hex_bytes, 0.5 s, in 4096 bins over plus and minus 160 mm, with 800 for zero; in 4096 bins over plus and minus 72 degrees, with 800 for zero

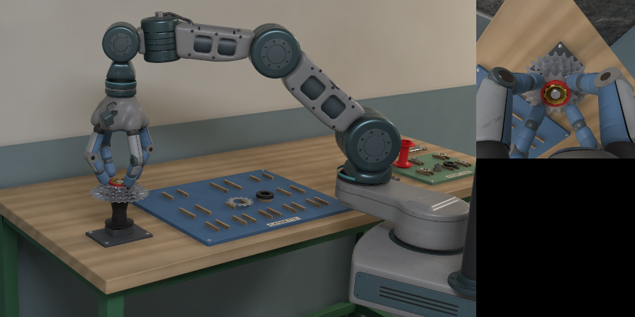R -209 481 1494, 0 100 0, -62 0 78, 48, tips 0 -34 157, 33 0 157, 0 34 158, -33 0 157. Base. Camera 605, 1 28 96, 100 -5 0

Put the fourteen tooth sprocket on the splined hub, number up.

6B980372E8008007F9B19800800800800800800800800800800800800800800800
